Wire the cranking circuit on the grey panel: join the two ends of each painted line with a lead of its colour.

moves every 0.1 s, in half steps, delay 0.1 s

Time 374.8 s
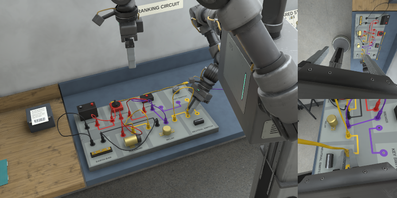C539 R530768556445577467449501586012e551673621 L475638477500600500488500599110e531563430

R502516499
R500514500
R500510500
hold
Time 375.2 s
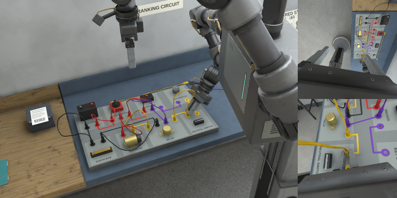C539 R530770556445576467449501586012e551675620 L476638477500600500488500599110e531563430

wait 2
R500512500
R500518500
R500522500
R501524502
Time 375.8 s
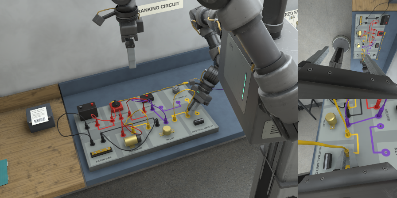C539 R530770556444576467449500586012e551676620 L476638477500600500488500599110e531563430

hold
hold
hold
R500512500
R500506500
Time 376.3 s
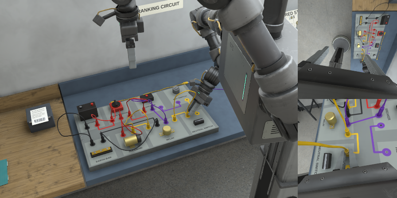C539 R530771556443575466449501586012e551676620 L476638476500600500488500599110e531563430

R500502500
R500498500
hold
hold
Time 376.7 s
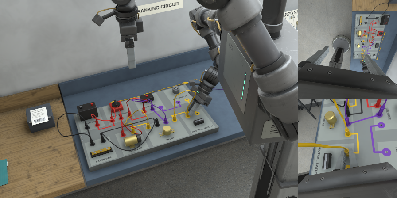C539 R530771556445577467449501586012e551676620 L475638477500600500488500599110e531563430

hold
R500498500500500500516
hold
hold
hold
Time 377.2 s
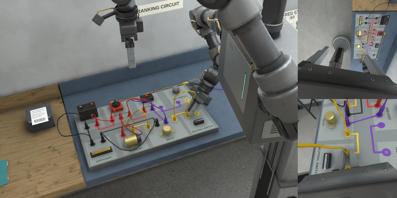C539 R530771556445577467449501586022e551676620 L475638477500600500488500599110e531563430

hold
hold
R508492502
R521474505
R538452513504496502500
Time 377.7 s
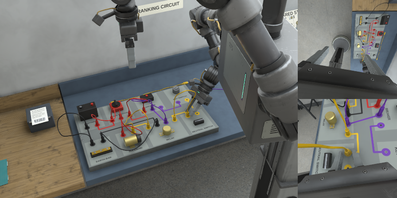C539 R532769557445577467449501586028e551674620 L475638477500600500488500599110e531563430

R556430522511490505500
R566428532520478508500
R563438539532466514500
R552462544540458519500
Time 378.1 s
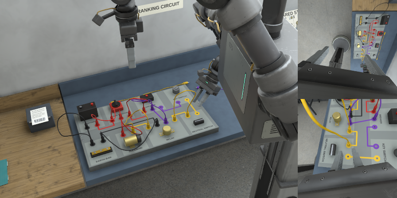C539 R541758561446578469441492581028e555667623 L476638477500600500488500599110e531563430

R543480548544456518500e525478507
R534496552546456517500
R526506555547456516500
R522512553549454515500
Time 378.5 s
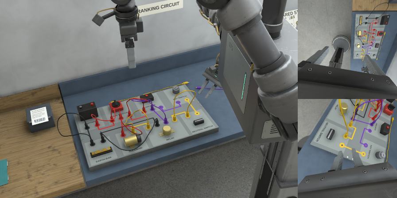C539 R549754570445580475424464554028e560662625 L475638477500600500488500599110e531563430

R518514551551454514500
R516514547550454512500e514502500
R514514549551452514500e519504499
R513512550551452514500e523504498
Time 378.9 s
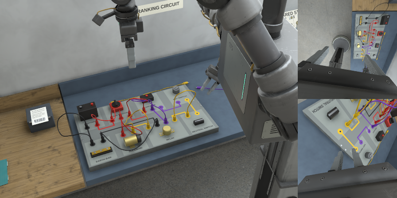C539 R553757580444581485417445514028e561662625 L475638477500600500488500599110e531563430

R513512550552450515500e523508498
R513510550554450514500e529504499
R513510550554450514500e530506498
R513510550554452514500e537508497
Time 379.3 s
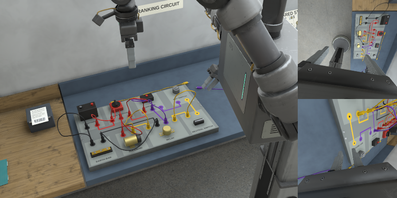C539 R555759590440580493426441468028e566663625 L475638477500600500488500599110e531563430

R512510552555450516500e538510495
R513508554557452516500e547508494
R512510555559452515500e550510492
R511512558559454515500e552510491
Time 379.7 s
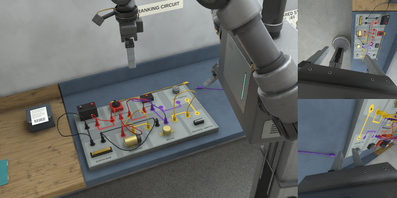C539 R557761600433574500449454427028e573664624 L475638477500600500488500599110e531563430

R512514562561454514500e548516489
R508520565560458512500e549522486
R506528564555462508500e545524484
R500536556542472505500e535528483
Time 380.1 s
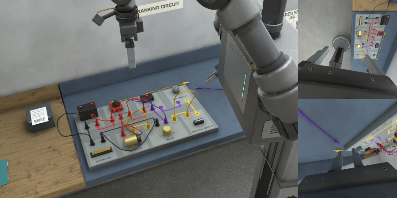C539 R559764612426566507477485404028e583667622 L476638477500600500488500599110e531563430

R494540541526484502500
R492536520510494500500
R491524508
R496512501
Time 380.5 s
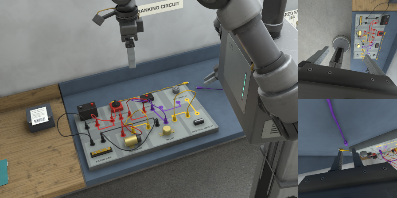C539 R558771619424564509488500401028e588672619 L476638477500600500488500599110e531563430

hold
hold
hold
hold
R491510501
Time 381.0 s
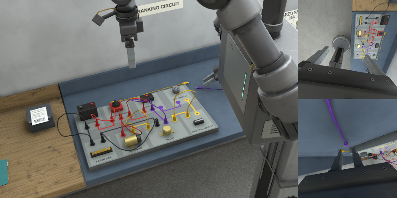C539 R558772619424564509488500401028e588673619 L476638477500600500488500599110e531563430

R481522504
R473532504502500499500
R473532504
R477528502
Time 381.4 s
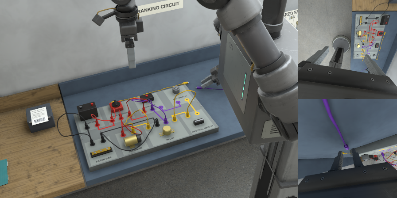C539 R554777620424564509488500401028e587676618 L475638477500600500488500599110e531563430

R481522501
R490514500
R496506501
hold
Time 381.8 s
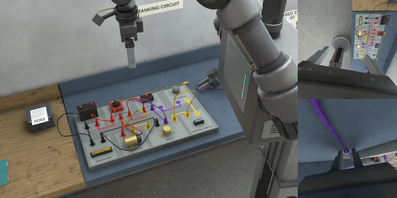C539 R551781620424564509488500401028e587678617 L475638477500600500488500599110e531563430

R500498500500500500472
hold
hold
hold
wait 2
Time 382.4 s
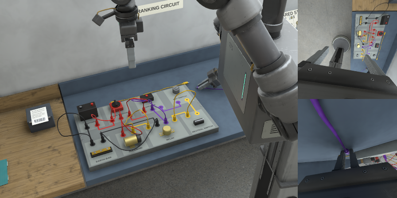C539 R551780620424564509488500401013e587678617 L475638477500600500488500599110e531563430

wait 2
R496480498
R486456497498502501500
R466428500487514506500
R446414499473526514500
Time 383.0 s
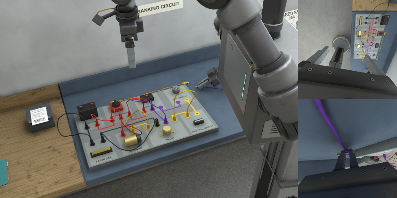C539 R550775620424564510487500401013e583672620 L476638477500600500488500599110e531563430

R431416499463534521500
R427426500459538528500
R428438501457540532500
R431446502455538534500
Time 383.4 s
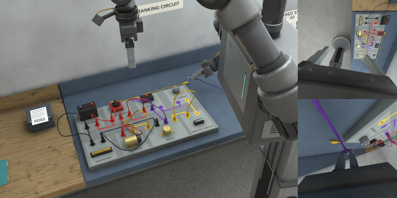C539 R538762620419558513469478407013e578666623 L475638477500600500488500599110e531563430

R432452501453536535500e502502499
R431458499451534534500e510504498
R433460498450532533500e510504498
R433460498446530530500e502502499
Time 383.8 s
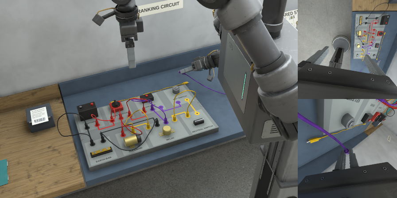C539 R525752620412543518458443429013e578666623 L476638477500600500488500599110e531563430

R433464495443528527500e490498502
R434466492439526525500
R433468488436526520500
R434470482433524515500
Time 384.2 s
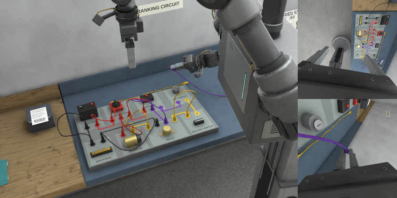C539 R511745619408533521462413469013e575665624 L476638477500600500488500599110e531563430

R443480467431522509500
R451488451430522505500
R467498438430524500500
R481504430429526496500
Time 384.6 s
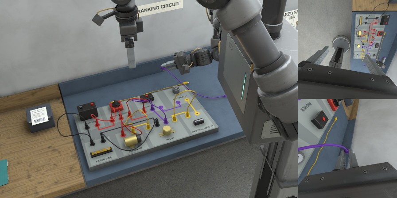C539 R500741612409537520466408517013e569662625 L475638477500600500488500599110e531563430

R493508427428526491500
R498510426428526487500
R498510426430528483500
R498512423430530480500
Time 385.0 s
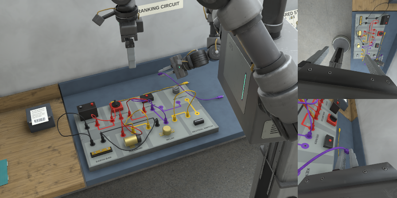C539 R499743599415551515468429562013e565660626 L476638477500600500488500599110e531563430

R499516421434532478500
R500520420437534476500
R500532422440536476500
R500546430445536477500
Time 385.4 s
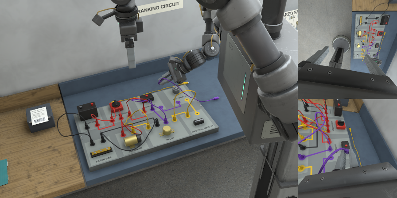C539 R498746586425565508476461589013e563659626 L475638477500600500488500599110e531563430

R499570452451536483500
R498584472461532486500
R500582490474520491500
R502564496
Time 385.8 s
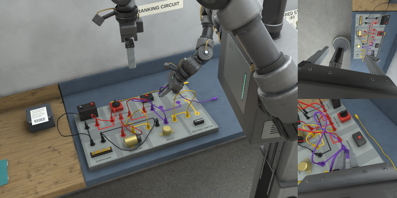C539 R498760575435576501498497600013e565670623 L475638477500600500488500599110e531563430

R503540501497502499500
R502520499
R502506499
hold
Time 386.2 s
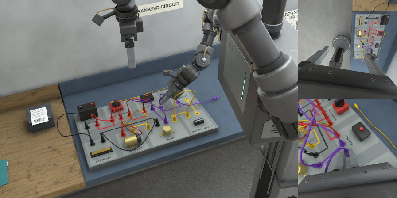C539 R498767575435576500500500600013e567675621 L476638477500600500488500599110e531563430

R500500500
hold
R500500500
R502504499
R502510499
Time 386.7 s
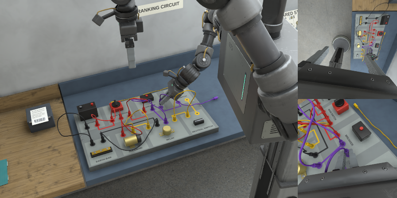C539 R498767575435576500500500600013e567675621 L475638477500600500488500599110e531563430

R502516499
R502516499
R502516499
R500514500
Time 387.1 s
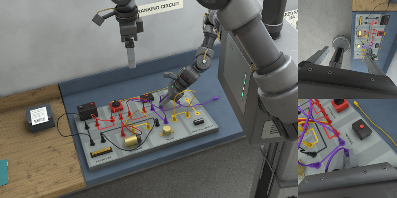C539 R498769575435576500500500600013e568677620 L475638477500600500488500599110e531563430

R500512500
hold
hold
hold
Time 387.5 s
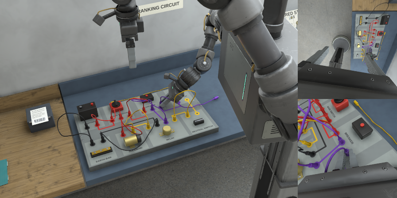C539 R498771575435576500500499600013e569679620 L476638477500600500488500599110e531563430

R500514500
R500520500
R500524500
R500526500
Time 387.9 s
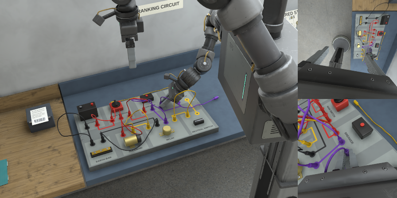C539 R498771575434575500500499600013e570679619 L476638477500600500488500599110e531563430

hold
hold
R500512500
R500506500
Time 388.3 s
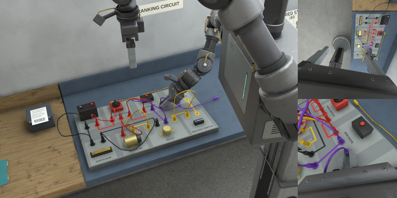C539 R498772575434575501500499600013e570681619 L476638477500600500488500599110e531563430

R500502500
R500498500
hold
hold
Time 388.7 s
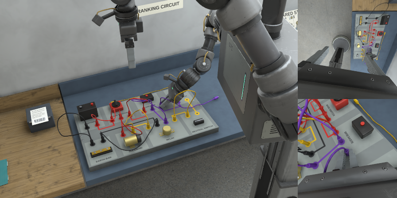C539 R498772575435576500500500600013e569679619 L475638477500600500488500599110e531564430

hold
hold
R500498500500500500515
hold
hold
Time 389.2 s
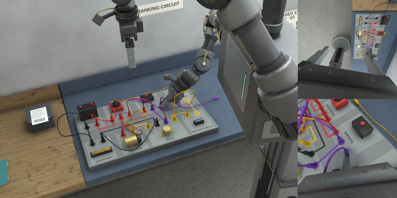C539 R498772575435576500500500600021e569679619 L475638477500600500488500599110e531563430

hold
R509490499
R520476501
R542454505501500494500
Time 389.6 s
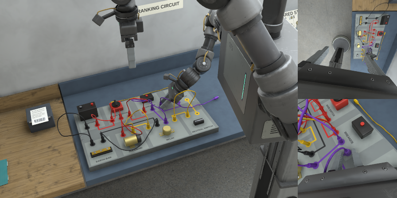C539 R499771575435576500500500600028e569677620 L475638477500600500488500599110e531563430

R566434510503502486500
R573432510502502474500
R560448509500502466500
R542468508501502463500
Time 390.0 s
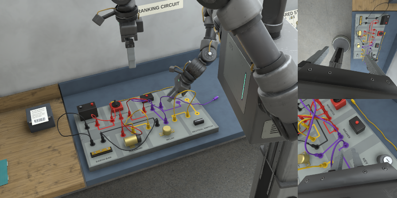C539 R509761577442581501500499600028e565664625 L476638477500600500488500599110e531563430

R528480509502502464500
R523486508502502467500
R521488510500502468500
R523490508499502471500
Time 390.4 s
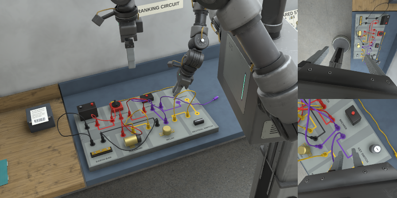C539 R516756578462592502501498600028e551647626 L475638477500600500488500599110e531563430

R523490508499502471500
R520492508499502471500
R518492509498502470500
R520492511497500468500
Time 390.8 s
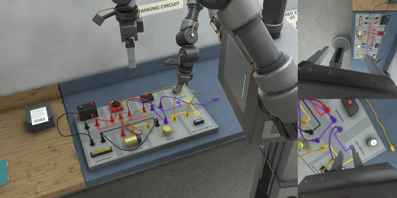C539 R520754579479598502502499600028e548643626 L476638477500600500488500599110e531563430

R525492512498500465500
R531492513497500461500
R536492514495498455500
R541492518495496450511e498568490
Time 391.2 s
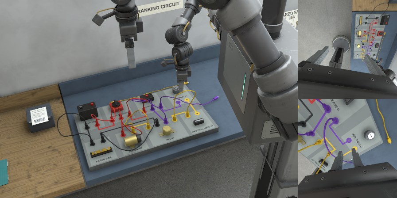C539 R524753581501600500501500600028e550650626 L475638477500600500488500599110e531563430

R543492516493494451500e485552489
R548496520494490456521e479530490
R560500524494482460500e477508494
R580506532497470471511e487480502
